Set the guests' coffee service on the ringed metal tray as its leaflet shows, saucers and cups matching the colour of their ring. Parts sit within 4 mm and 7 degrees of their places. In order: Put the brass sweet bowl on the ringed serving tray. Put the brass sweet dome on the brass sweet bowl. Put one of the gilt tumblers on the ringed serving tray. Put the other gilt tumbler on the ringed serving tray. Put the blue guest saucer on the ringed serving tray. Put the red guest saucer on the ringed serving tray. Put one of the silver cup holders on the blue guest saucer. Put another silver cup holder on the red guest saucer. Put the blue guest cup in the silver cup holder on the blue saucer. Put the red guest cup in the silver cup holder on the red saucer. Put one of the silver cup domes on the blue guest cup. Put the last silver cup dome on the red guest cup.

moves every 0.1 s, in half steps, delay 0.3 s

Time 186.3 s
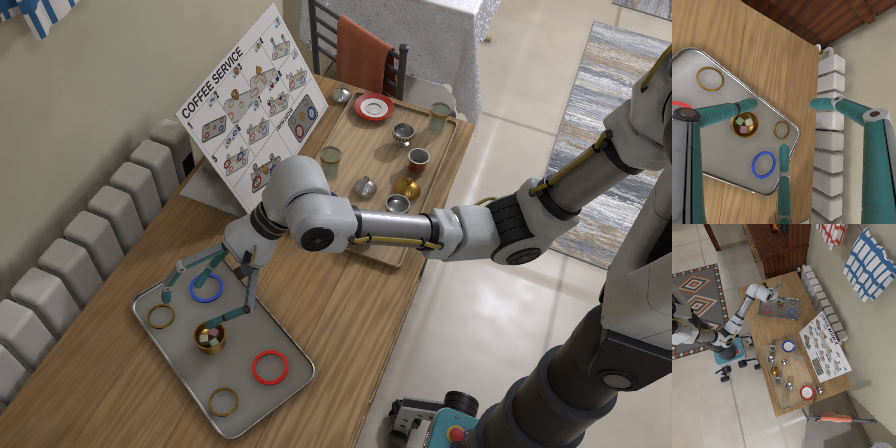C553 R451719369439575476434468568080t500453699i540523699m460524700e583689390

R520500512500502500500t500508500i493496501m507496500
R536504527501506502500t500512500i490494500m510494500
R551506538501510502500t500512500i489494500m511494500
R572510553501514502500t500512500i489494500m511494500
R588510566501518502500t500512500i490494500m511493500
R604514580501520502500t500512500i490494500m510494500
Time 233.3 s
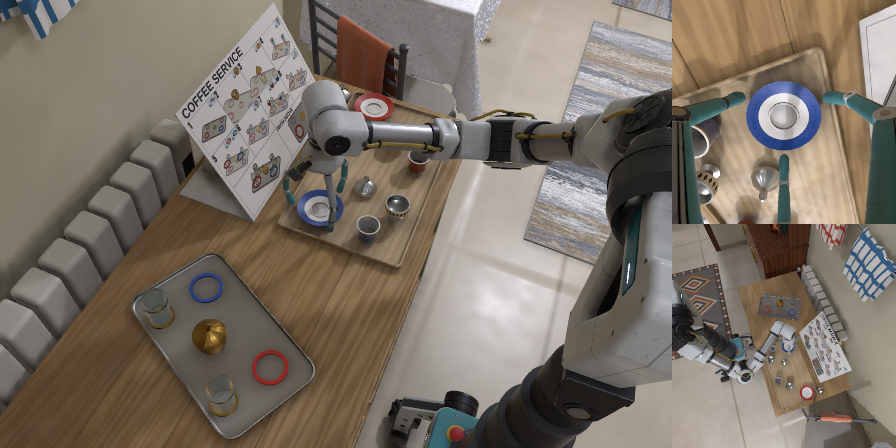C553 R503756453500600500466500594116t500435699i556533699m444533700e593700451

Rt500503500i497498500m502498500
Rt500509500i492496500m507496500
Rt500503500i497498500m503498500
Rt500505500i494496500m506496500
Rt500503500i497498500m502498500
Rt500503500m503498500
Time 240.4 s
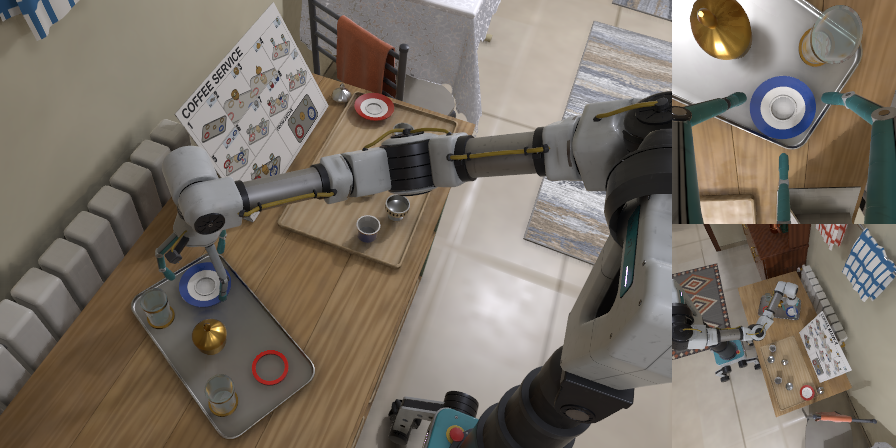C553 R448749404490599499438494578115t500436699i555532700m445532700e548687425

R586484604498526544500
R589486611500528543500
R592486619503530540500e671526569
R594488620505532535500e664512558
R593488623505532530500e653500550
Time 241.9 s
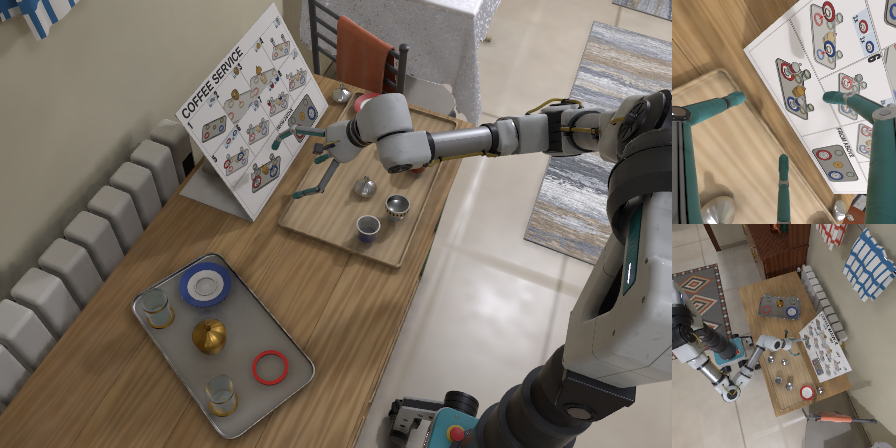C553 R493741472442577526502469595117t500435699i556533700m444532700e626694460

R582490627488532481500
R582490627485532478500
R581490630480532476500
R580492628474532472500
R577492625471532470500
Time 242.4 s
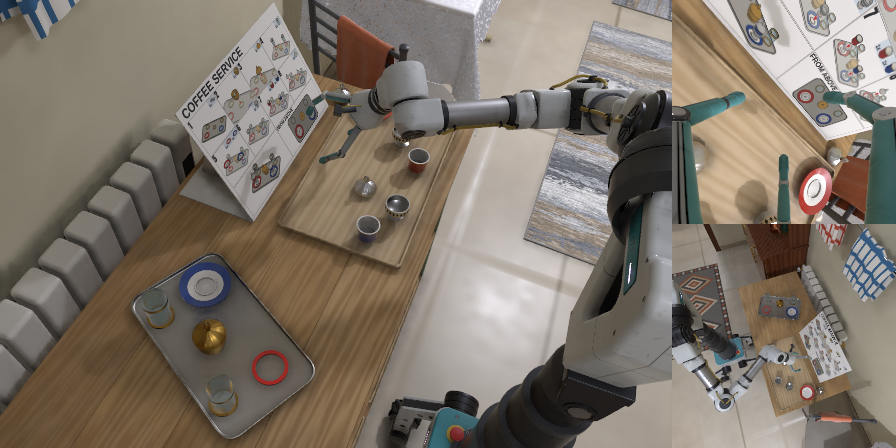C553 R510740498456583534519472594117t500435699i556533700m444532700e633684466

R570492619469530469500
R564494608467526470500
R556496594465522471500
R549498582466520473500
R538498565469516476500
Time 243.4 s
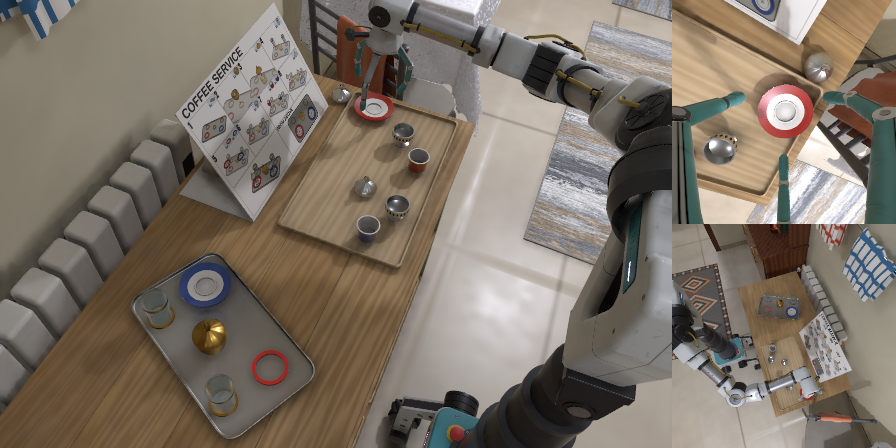C553 R534741536496600506543496590117t500435699i556533700m444532700e610674473

hold
hold
hold
R503516497
R503534497500502500500
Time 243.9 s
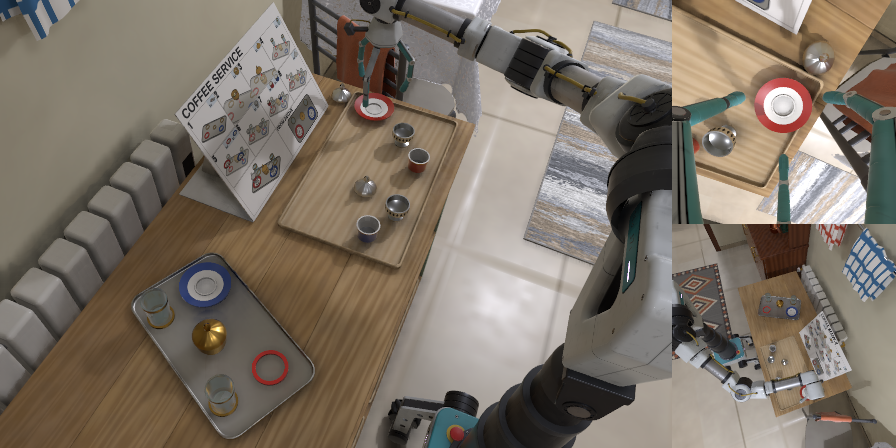C553 R536742538500600500545500589117t500435699i556533700m444532700e603672473

R505550496
R503554497
R503548497
R503540497502500499500
R502532495
R502524495
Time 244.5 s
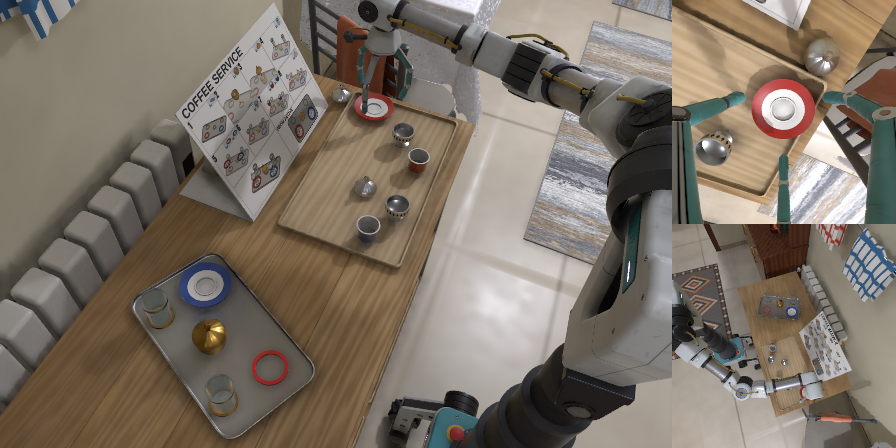C553 R536749538500600500546500589117t500435699i556533700m444532700e601674471

R502516495
R503510497
hold
R501502497
hold
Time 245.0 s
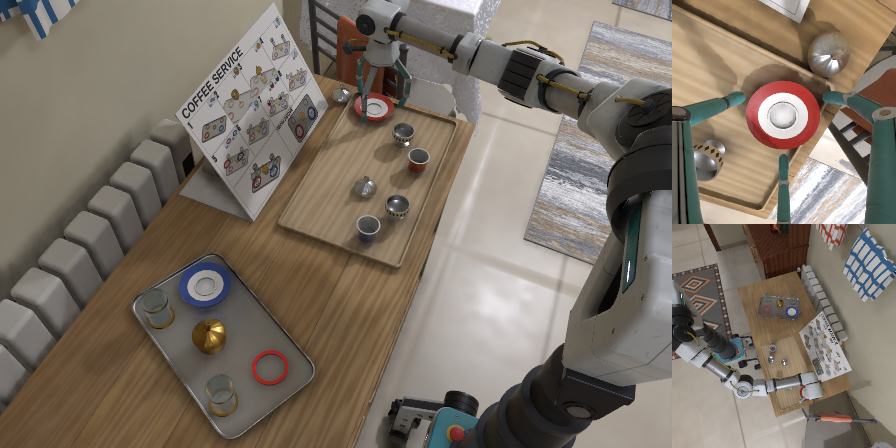C553 R536755538500600500546500589117t500435699i556533700m444532700e600676470

Rt500503500i498499500m502499500
Rt500509500i493496500m507496500
Rt500502500i498498500m502499500
R502496495t500505500i493496500m506497500
Rt500505500i494496500m506497500
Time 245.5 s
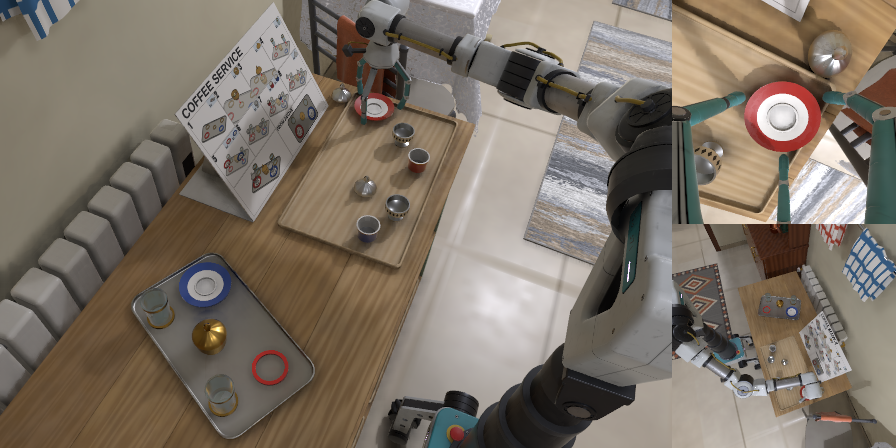C553 R536756538500600500546500589115t500437699i556532699m445532700e600676470

hold
Rt500506500i494497500m506497500
Rm506496500
hold
hold
hold
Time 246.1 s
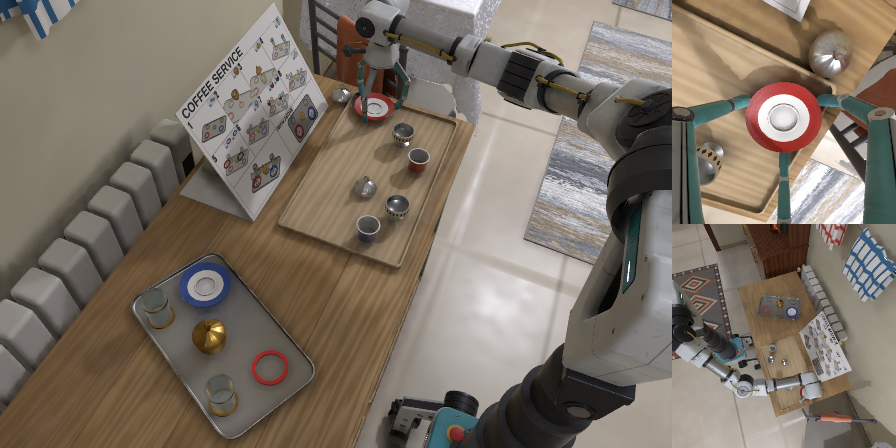C553 R536757538500600500546500589099t500444699i548528700m451528700e600677470

hold
R502494495
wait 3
R503484497
R502474493
R491464478500494500500e507490506
R479462457500484500500
R462466429500472500500
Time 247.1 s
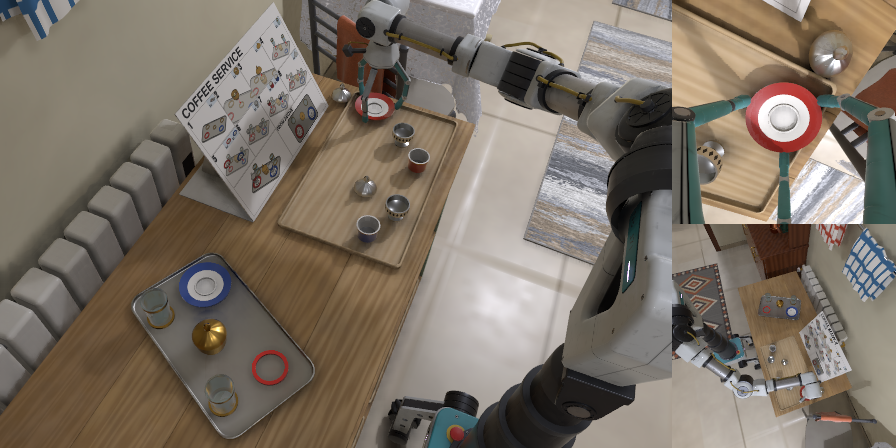C553 R536756538500600500546500589099t500444699i548528700m451528700e600677470

R450470406500464500500
R442474385500456500500
R437476372498452501500
R438480363498448501500
R437482361498446501500e492516490
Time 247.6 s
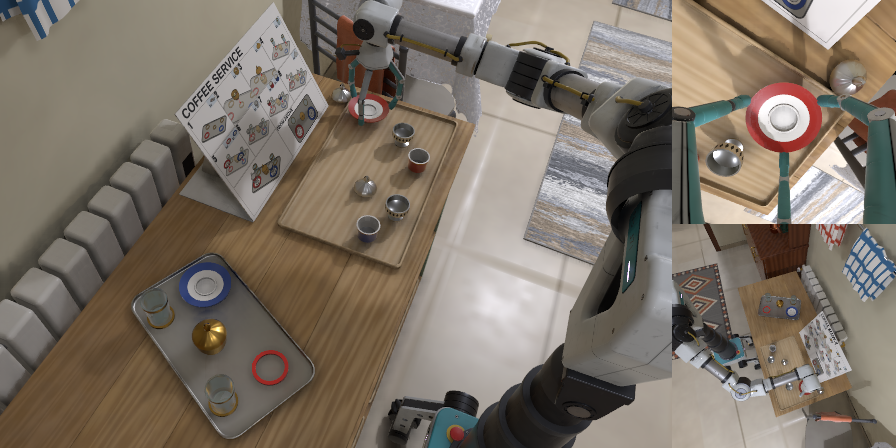C553 R531750527500600501532499595099t500444699i548528700m451528700e604676471

R440484358500446500500e487516490
R440484358500446500500e480516488
R441486355498446501500e475518486
R444486357498448501500
R448488355497448499500
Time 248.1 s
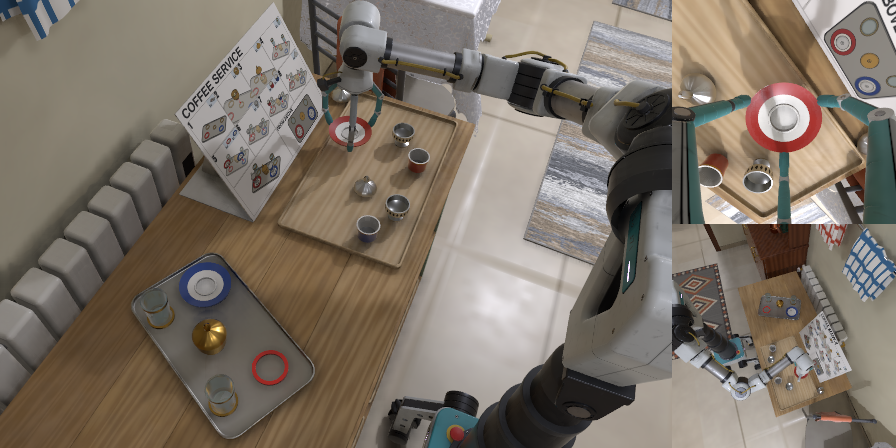C553 R517747499500600501494499600099t500444699i548528700m451528700e604681469

R450488354499448498500
R449490353500446500500
R451490352500446500500
R453490351498446501500
R454492350498446501500
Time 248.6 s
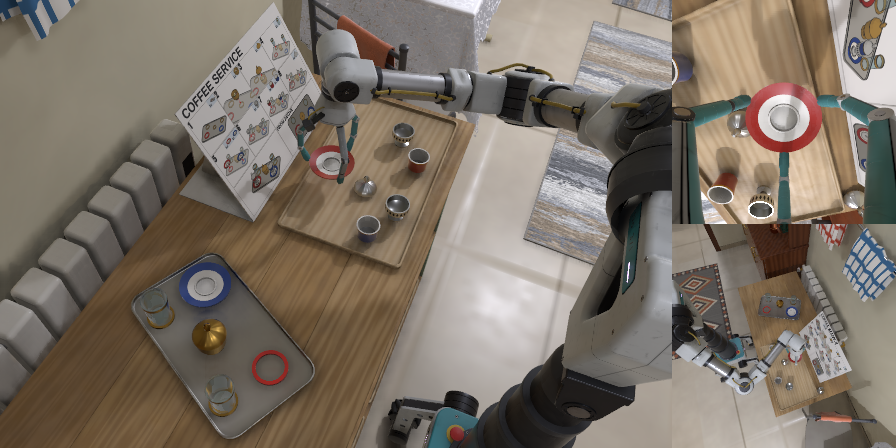C553 R507745471500600501460499592099t500444699i548528700m451528700e597685464

R456492350498446501500e441504476
R458492349498446501500e439492481
R460494348500448500500e435492476
R462494347500448500500e430496469
R463496345500448500500e426488471
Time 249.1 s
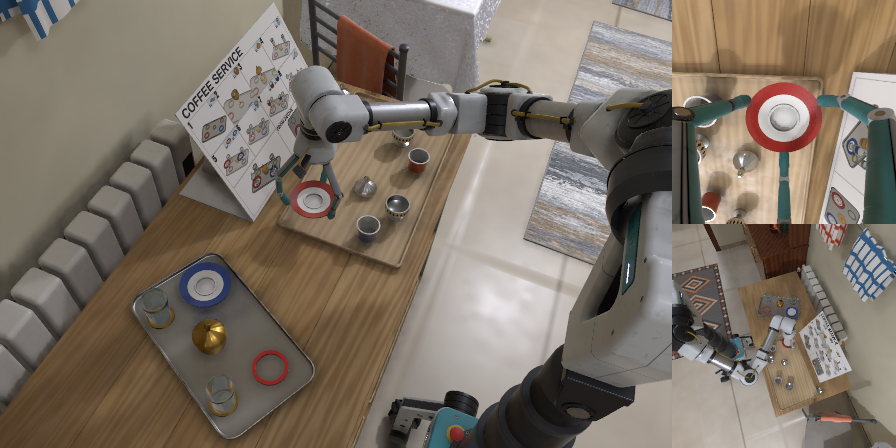C553 R499744445500600500433500574099t500444699i548528700m451528700e589688459

R465496344498446501500e424488465
R467498345498446501500e425494456
R469500345498448501500e424502444
R471502344498448501500
R471502344500448500500
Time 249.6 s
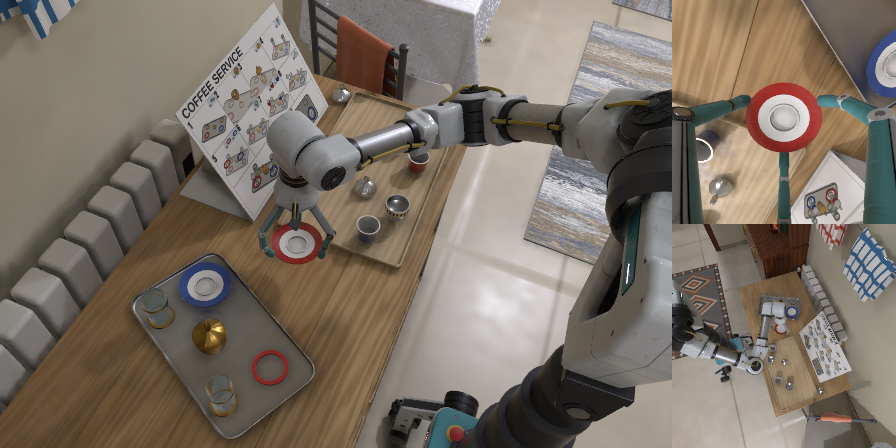C553 R491744413500600500409500542099t500444699i548528700m451528700e572686452

R476504344500448500500
R476506346501448502500
R480510351499452503500
R484514360499454503500
R487518378498462501500
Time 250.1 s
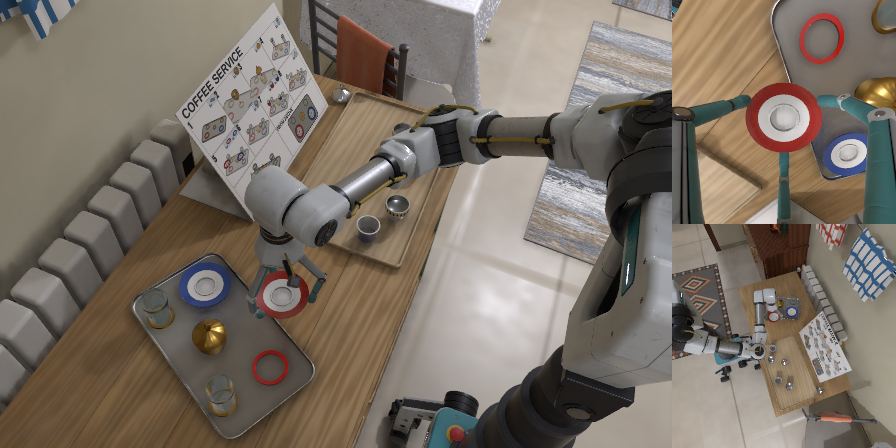C553 R486745386500600500401500512099t500444699i548528700m451528700e560687441

R491522400500468500500
R495526433500478500500
R499526460
R501520480
hold
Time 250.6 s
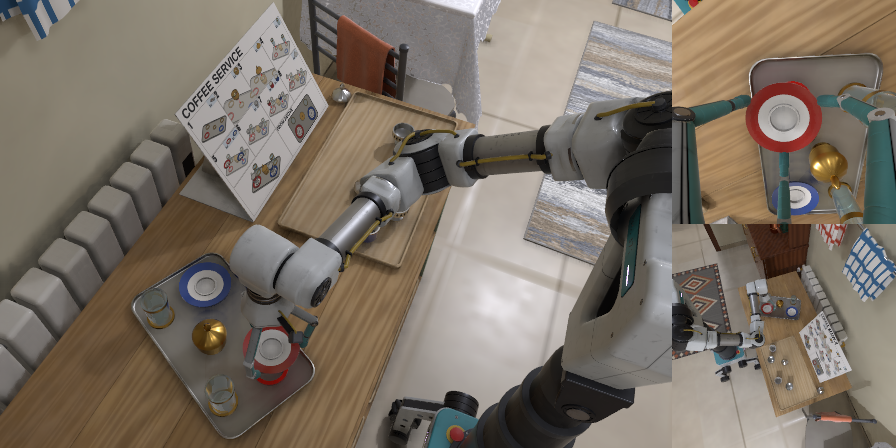C553 R483749362500600500401500485099t500444699i548528700m451528700e549689425

hold
hold
hold
hold
hold
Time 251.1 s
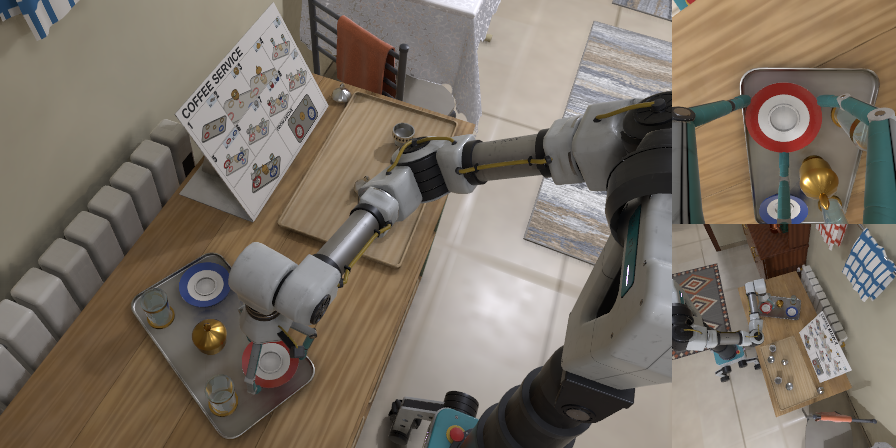C553 R483752359500600500402500481099t500444699i548528700m451528700e548690422

R500498500
hold
R500500500
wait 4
R501504497503500501500
R501510497
R501516497
R501518497
R501518497
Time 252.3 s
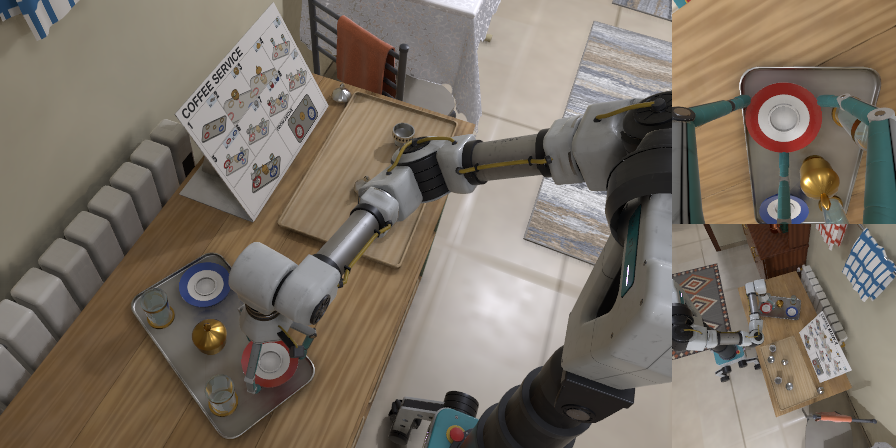C553 R482753359499600500402499481099t500444699i548528700m451528700e549690422

R501514497
R501510497
R501508497t500503500i496497500m504497500
Rt500501500i499499500m501499500
Rt500499500i501500500m499500500
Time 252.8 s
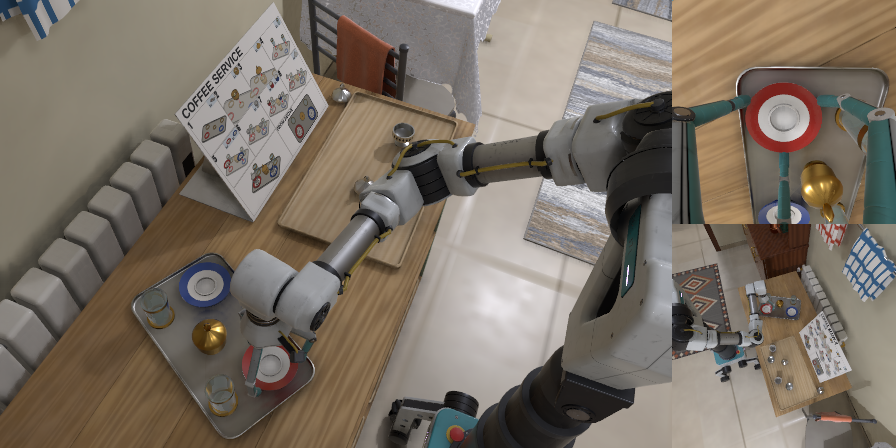C553 R482756359499600501402499481099t500444699i548528700m451528700e549691421

Rt500499500i501501500m499501500
Rt500498500i502501500m498501500
Rt500497500i502502500m498501500
Rt500494500i505503500m495503500
Rm496502500
Ri504502500
hold
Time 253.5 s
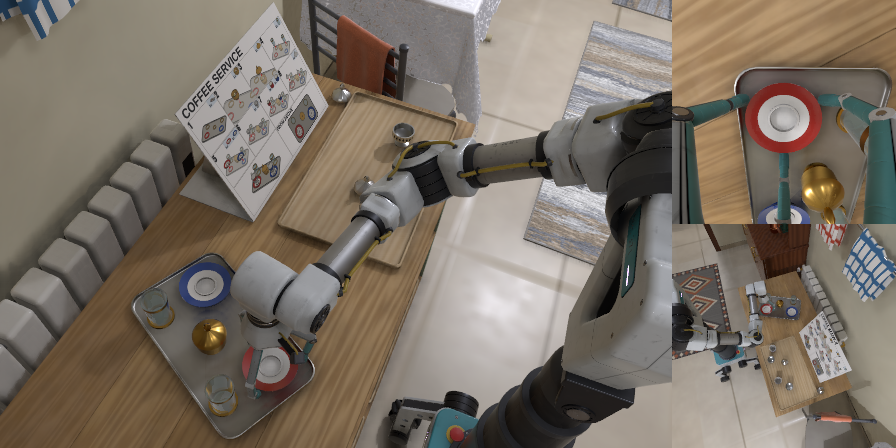C553 R482757359499600501402499481107t500439699i551530700m448530700e549691421

Ri501500500
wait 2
R502494499
R500484500e506492498
R500468500501500502500e509484490
R499450498e513474484
R501434497e514466480
R501432497e512460480
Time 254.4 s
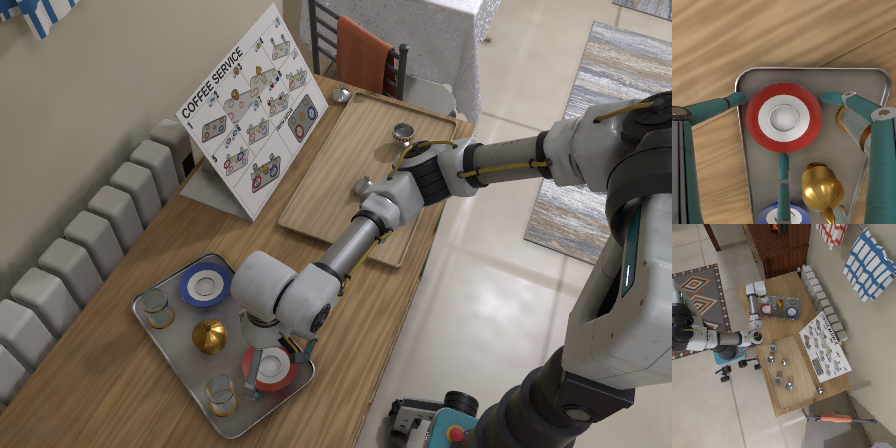C553 R482756359499600501402499481113t500437699i555532700m446531700e550691421

R501434497e511456483
R501436497e509454484
R501438497e509454486
R501440497e509454486
R501440497e508454486
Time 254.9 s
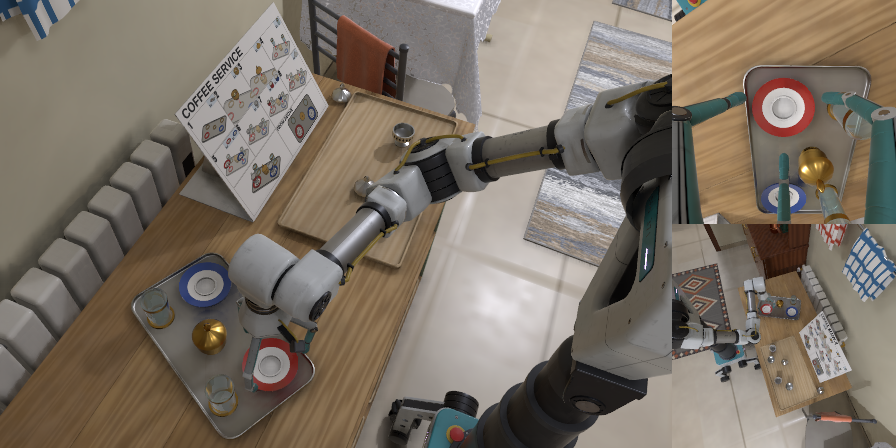C553 R482746359498600501402499481113t500437699i555532700m446531700e552685418

R501444497e508456486
R501446497e508458486
R501446497e509460484
R501448497e510460481
R503456497e514464480
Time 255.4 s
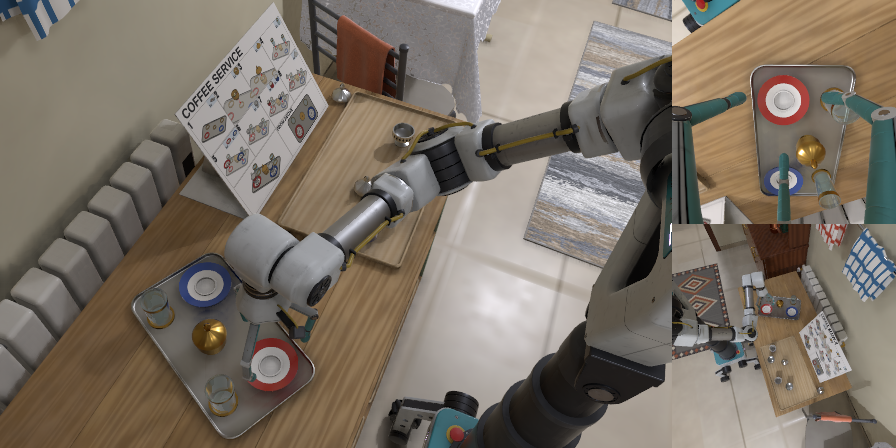C553 R482733359498600501402499481113t500437699i555532700m446531700e554675415

Re512478480
R501484497
hold
R499494498500500500500
hold
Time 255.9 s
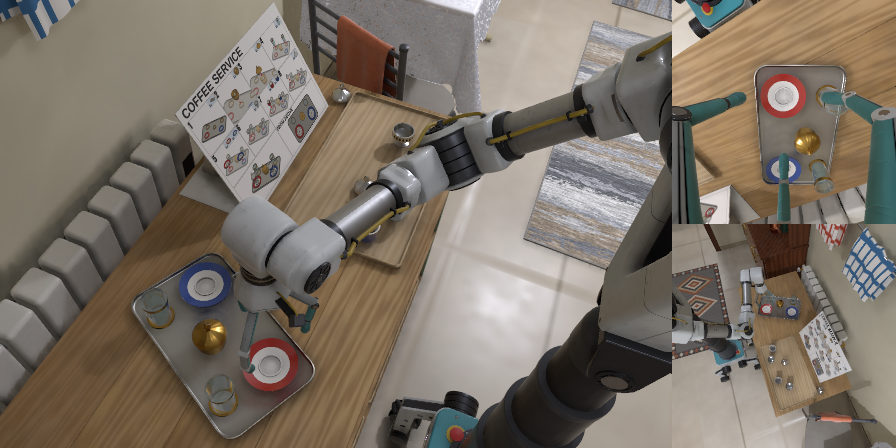C553 R482725359498600501402499481113t500437699i555532700m446531700e556669412

R501496497
hold
Rt500502500i499499500m501499500
R504498505498502501500t500507500i494496500m506497500
R510500515496504501500t500512500i490494500m510494500
R519500531491508504500t500512500i490494500m510494500
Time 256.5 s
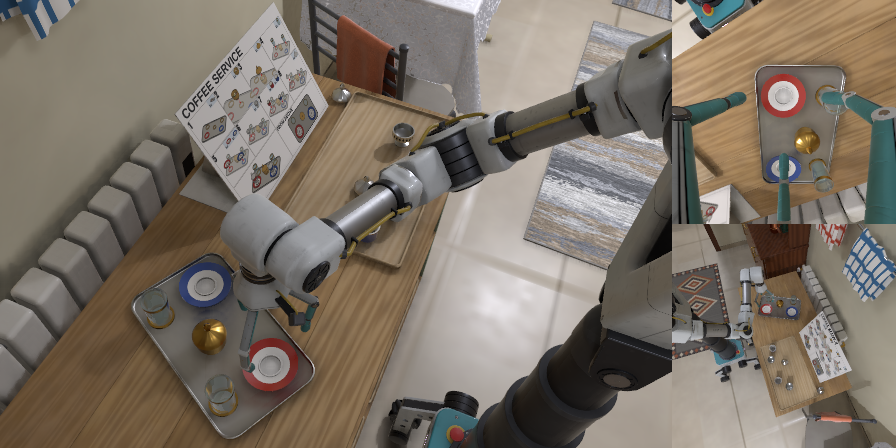C553 R482725359499600501402499481113t500437699i555532700m446531700e556669411

R528502545487514505500t500512500i490494500m510494500
R538504565483522507500t500503500i496498500m504498500
R546504579480530510500t500501500i499500500m501500500
R553506591477536511500t500502500i497499500m503499500
R560506599475540514500t500506499i494497499m506496499
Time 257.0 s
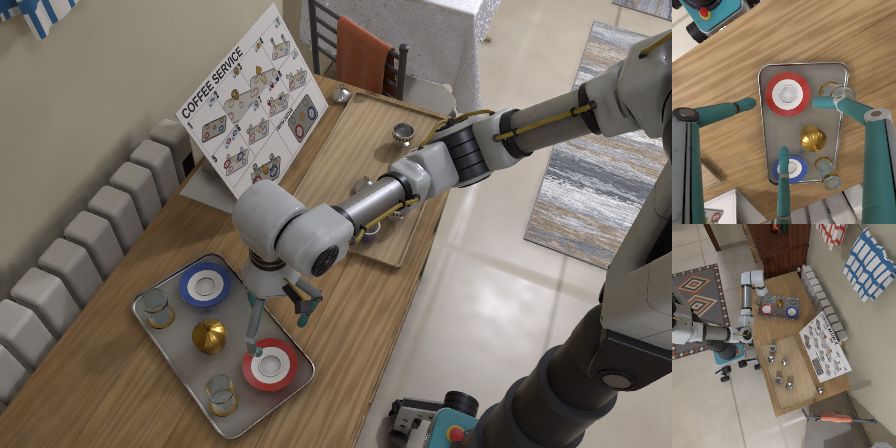C553 R485725365496600495401496488081t500453700i541524700m459524700e563672417

R562506604476542516500t500501500i499499500m501499500
R566506607477544518500t500502500i498499500m502498500
R566508607479544519500t500499500i501500500m499501500
R566508607479546519500
R566508607482546520500
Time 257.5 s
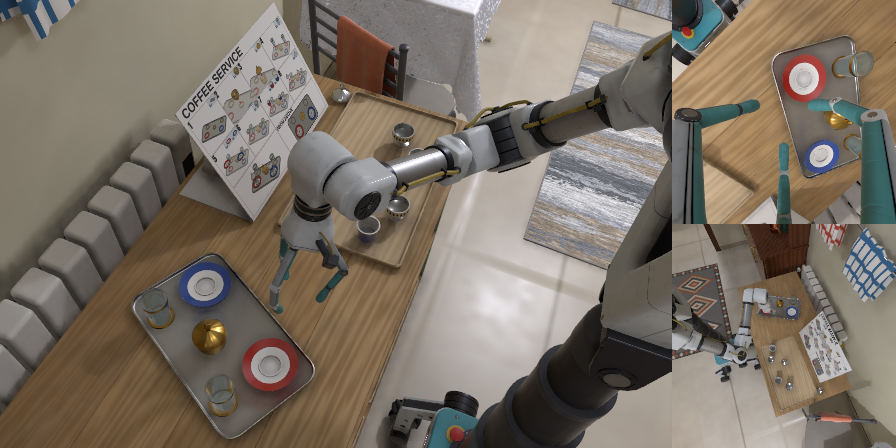C553 R495727383484597481402487515076t500455699i539522699m462522700e588678433

R565508606484546519500
R567508605486548520500
R567508607489548521500
R567508607489548521500
R567508607491548521500
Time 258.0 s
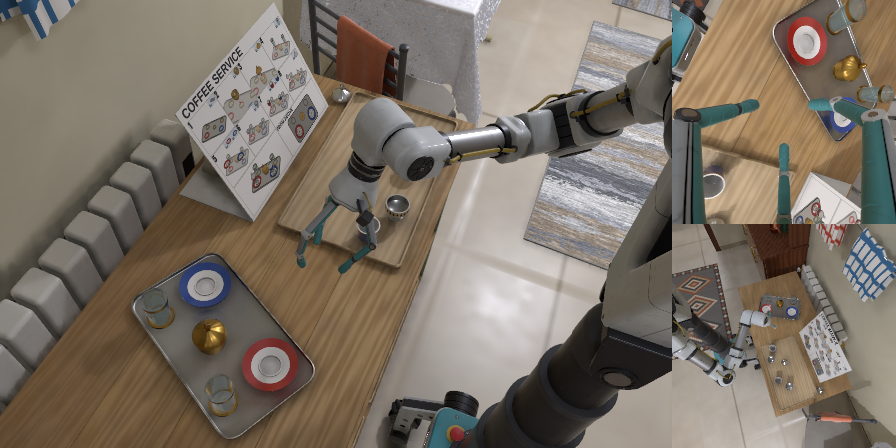C553 R506728404465591477414479546076t500456699i539522699m462522699e619678442

R567508605493550520500
R567510605495550521500
R569510604497550520500
R569510606499550520500
R569510606500552517500
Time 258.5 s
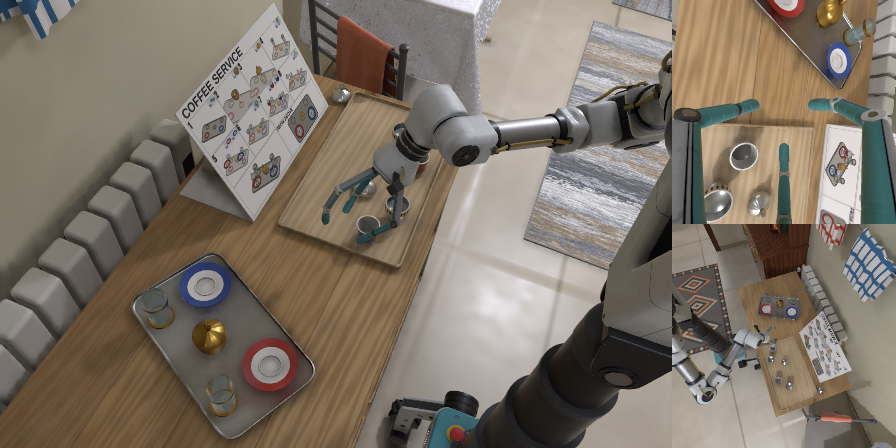C553 R518730426447583485437472573076t500456699i539522699m462522699e647673442

R567510607502552516500
R567512607502552516500
R567512607503552514500
R566512607503554514500
R566512607504554511500
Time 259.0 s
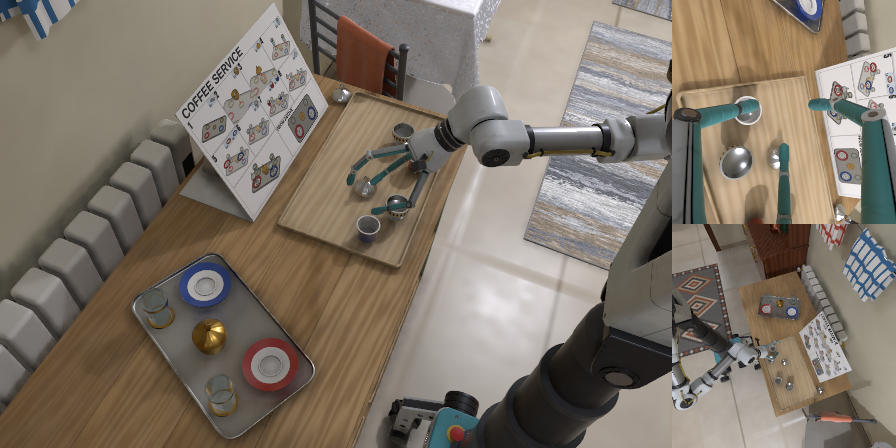C553 R528731446436577502465468588076t500456699i539522699m462522699e663672432

R564514608506554510500
R564512608506554509500
R562514609505554507500
R560514610505554507500
R557514607504554505500
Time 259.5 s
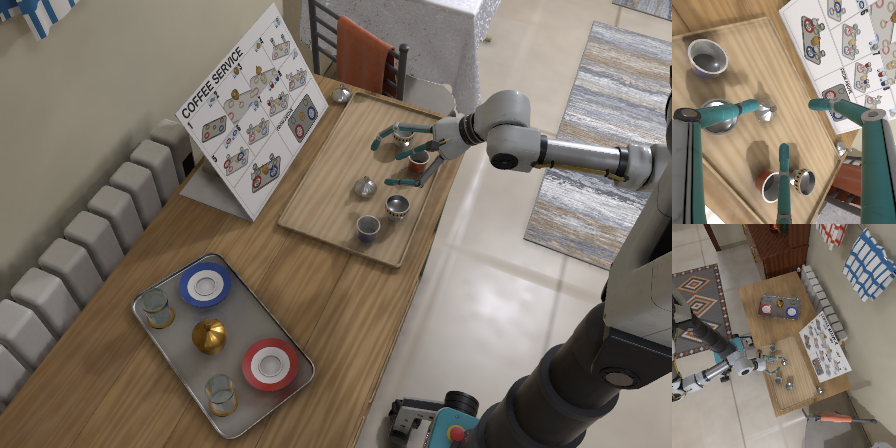C553 R542734472435570529503465594076t500456699i539522699m462522699e670678410

R553514602503552503500e441540452
R546514591502546499500e441534469
R539512579501538497500
R528512560499528498500
R519510544499520498500
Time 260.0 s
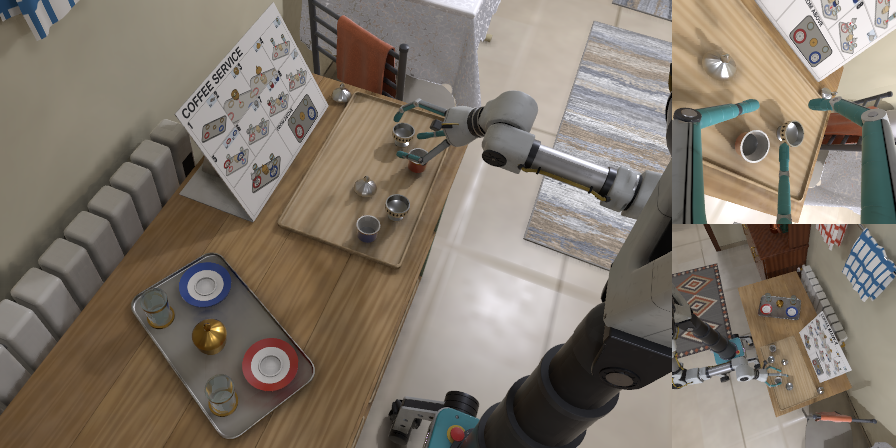C553 R553737494447568551536464586076t500456699i539522699m462522699e662685399

R510508526499514498500
R505502513
hold
hold
hold
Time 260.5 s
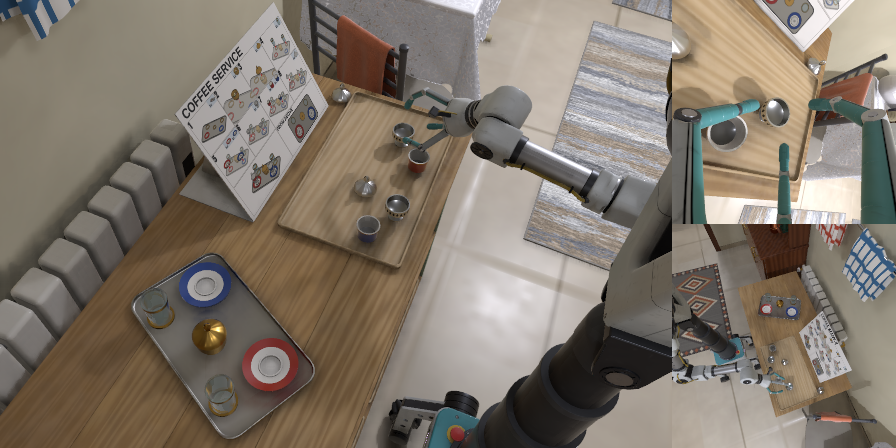C553 R557739503455569557547464581076t500456699i539522699m462522699e655688398

R492508507
R483518517
R476528527
R475532529
R476530527
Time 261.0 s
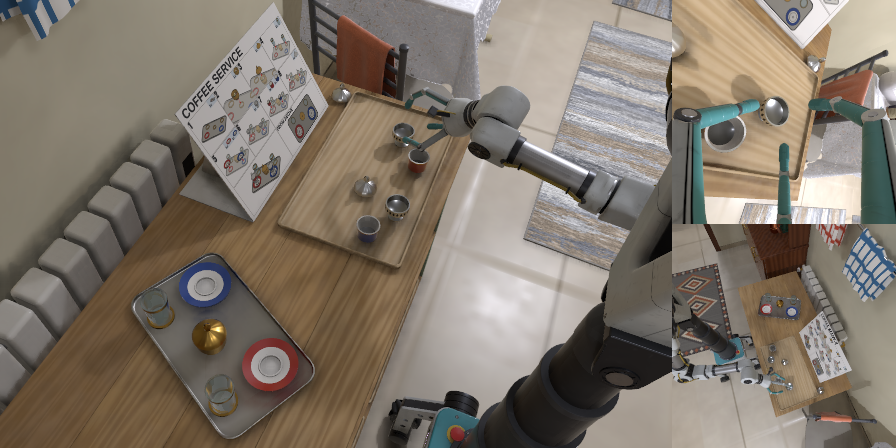C553 R557740505456569557548464580076t500456699i539522699m462522699e653689398

R481526522
R485520517
R488516513
R493512509
R494508507
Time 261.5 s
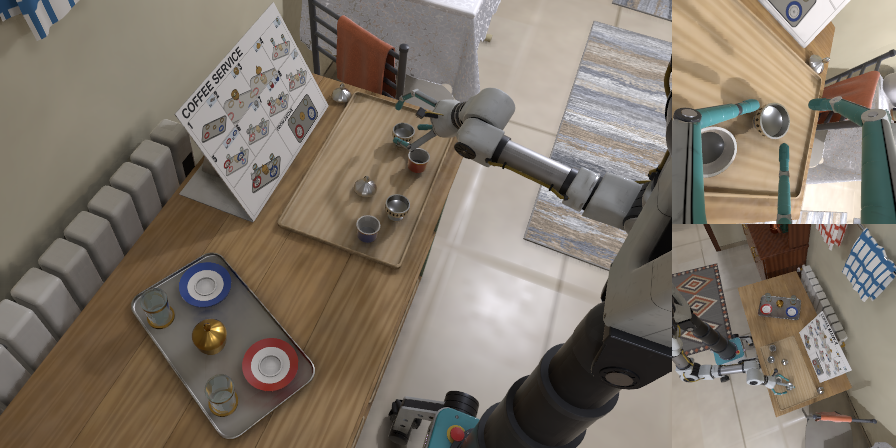C553 R552746510456569557548464580076t500456699i539522699m462522699e647691402

hold
R498500501
hold
Rt500503500i498499500m502498500
Rt500508500i493496500m507496500
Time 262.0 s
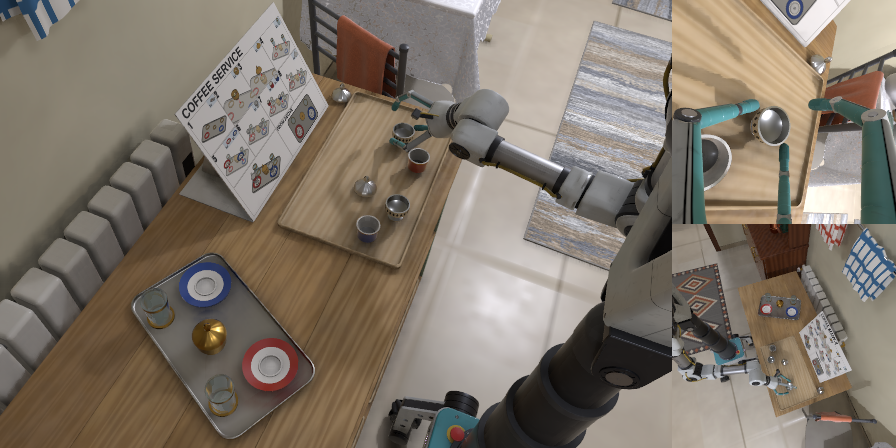C553 R551748512456569557548464580076t500456699i539522699m462522699e645691403

Rt500501500i499500500m501499500
Rt500505500i493496500m507496500
Rt500502500i498499500m502499500
Rt500504500i496498500m504498500
Rt500504500i496498500m503498500
Rt500500501i499500500m501499500
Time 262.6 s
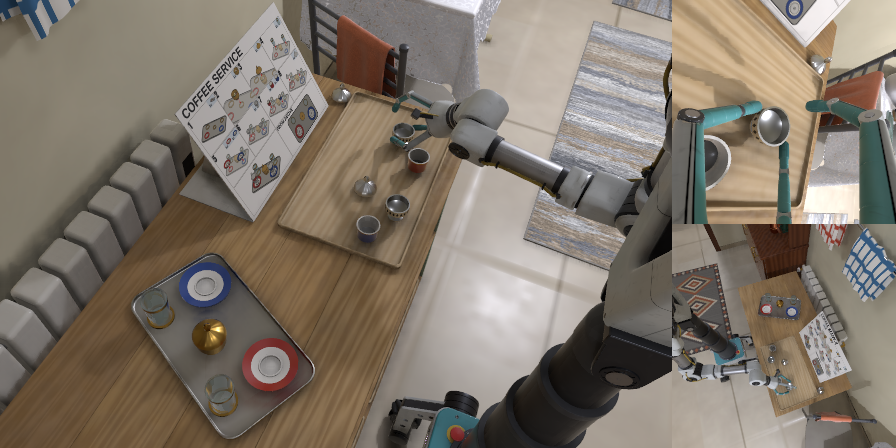C553 R551748512456569557548464580064t500461699i533519699m467519699e645691403

Rt500504500i495497499m506496499
Rt500506499i493496499m509494498
Rt500507498
Rt500509498i494496499m509493498
Rm508492498
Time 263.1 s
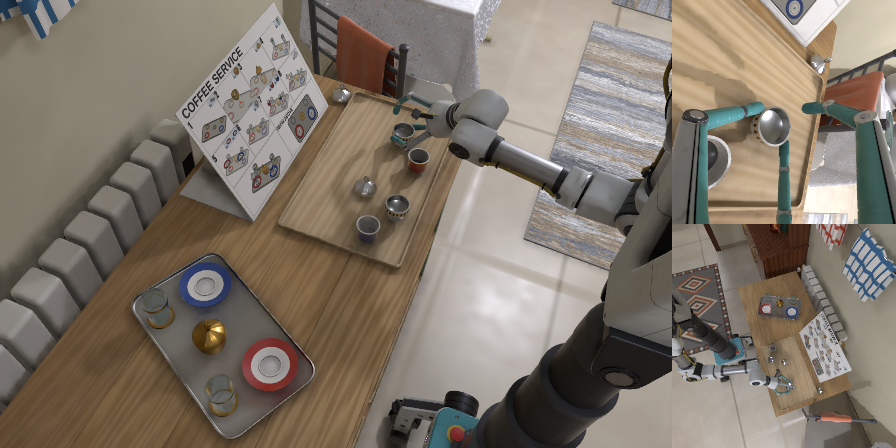C553 R551748512456569557548464580055t500464700i527516698m471518699e645691403

Rm508491498
Rt500507499m507490498
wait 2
R501486497
R499476496500498500500
R482468488500496500500
R462464474500492500500e501498519
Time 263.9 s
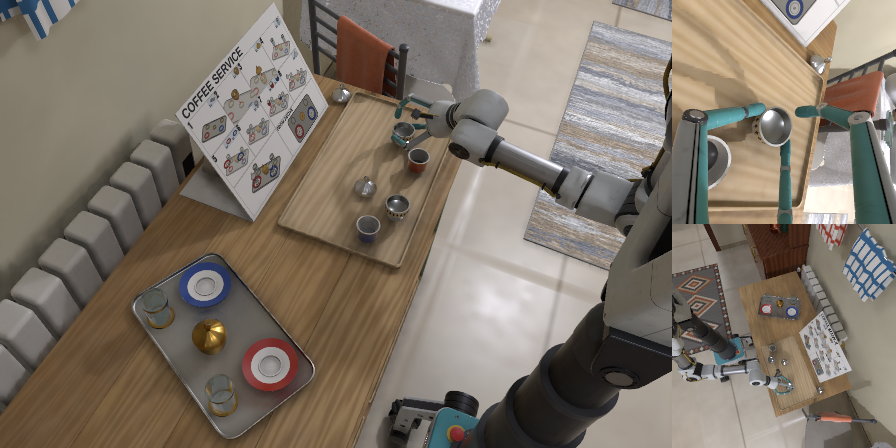C553 R551748512456569557548464580049t500465699i521512698m472519699e645691403

R434468457500486500500m507489498
R411470442500480500500
R394478427500474500500
R384480418500472500500
R380482412500470500500
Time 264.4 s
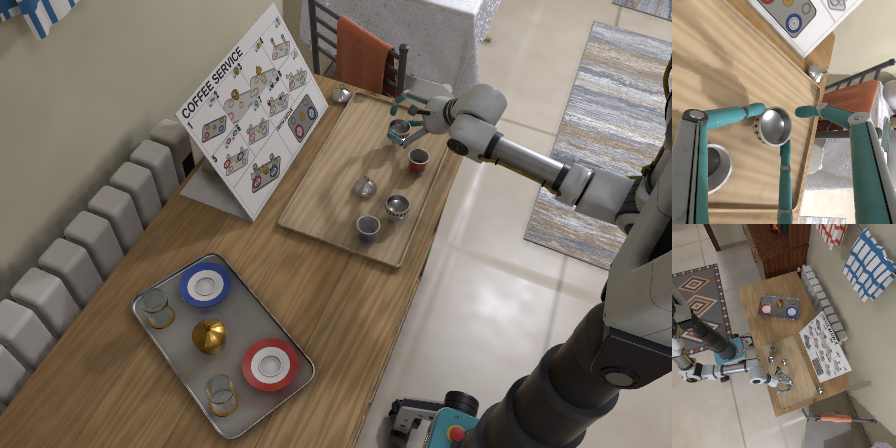C553 R547743509454569556545464582049t500465699i521512698m472519699e645691404

R380484407500470500500e460504518
R379486405500468500500e460504518
R382488402500468500500e458502519
R383490400500468500500e455504516
R385488397500468500500e450502515
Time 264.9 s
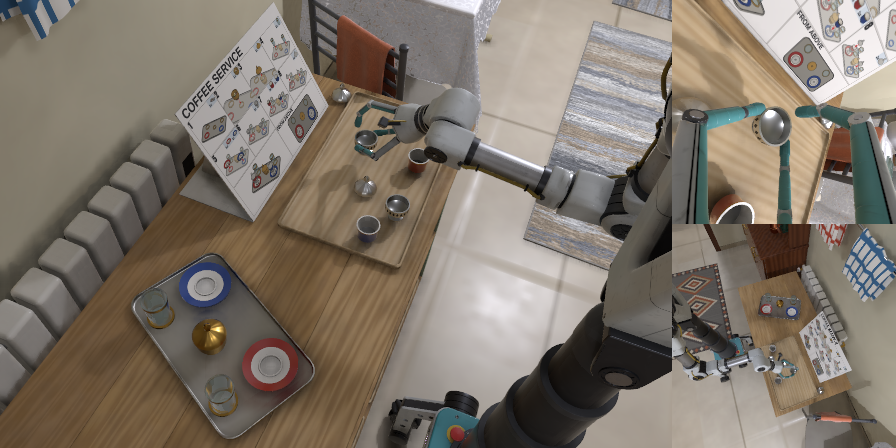C553 R522740491444569546528464589049t500465699i521512698m471518699e637692406

R388490395500468500500e448502514
R389490393500468500500e445502513
R391492392499468503500e442502512
R392492390498468501500e440500513
R394494389498468501500m506489498e438498511
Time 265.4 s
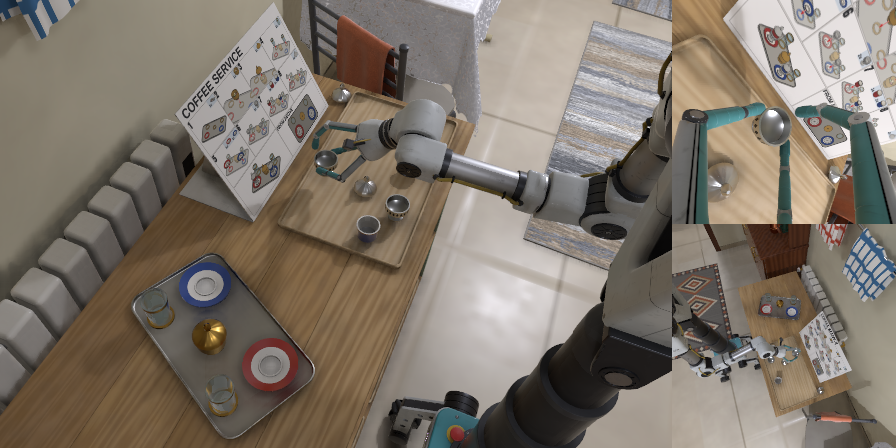C553 R501739473437569535510463592049t500465699i521512698m471518699e629693408

R395492386500466500500
R399494385500466500500
R400494382501466502500
R404496381501468502500
R405496378500468500500
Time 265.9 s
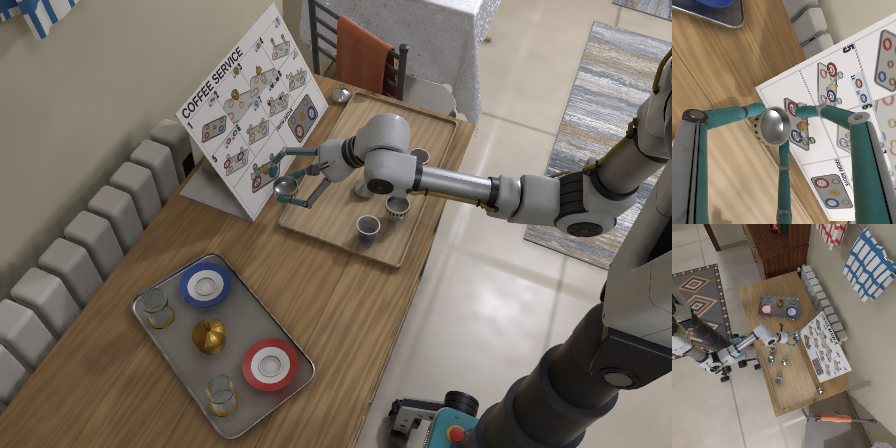C553 R480738451431569520491464593050t500465699i521512698m470517699e617693409

R406498376500466500500
R411498376500466500500e423484502
R416502378500468500500e426484499
R424502384500470500500
R438504396498474501500m508491498
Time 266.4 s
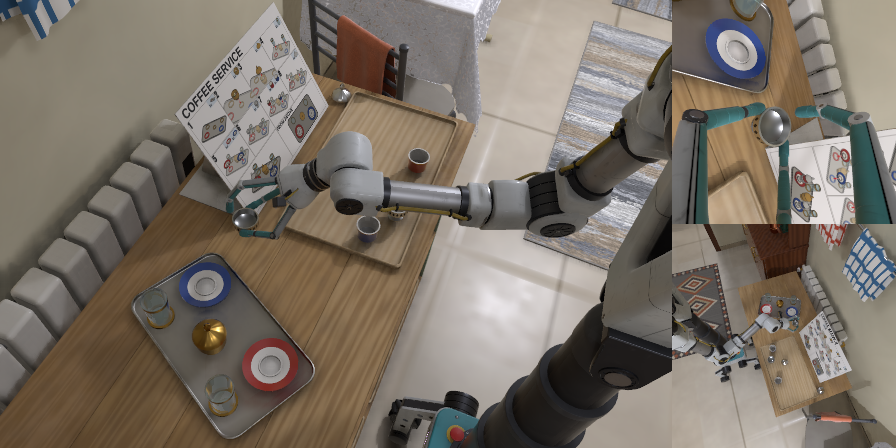C553 R459738425428569503469463588050t500465699i521512698m470517699e599692407

R451506412498478501500
R468512440500484500500
R481516462
R492514480
R498508490
